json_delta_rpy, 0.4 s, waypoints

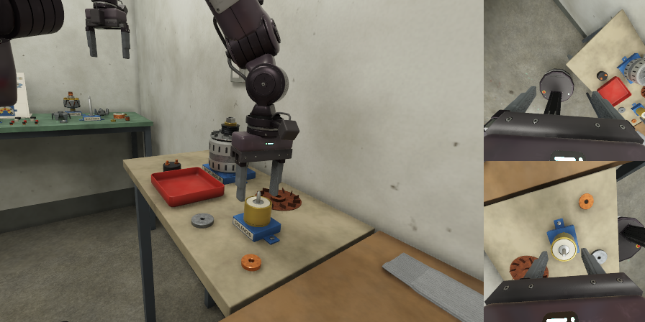R 178 -630 82, 0 1 -100, -65 76 0, 66. L 436 -80 352, 0 0 -100, 0 -100 0, 110. Base. Camera -276 -701 291, 93 22 -30, 25 -97 6

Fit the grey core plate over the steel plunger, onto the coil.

{"right": {"position": {"x": 2.4, "y": 60.3, "z": 8.4}, "rotation": {"roll": -0.3, "pitch": 0.3, "yaw": 9.4}}, "left": {"position": {"x": 0.1, "y": 0.8, "z": -0.1}, "rotation": {"roll": -0.1, "pitch": 0.0, "yaw": 0.0}}}
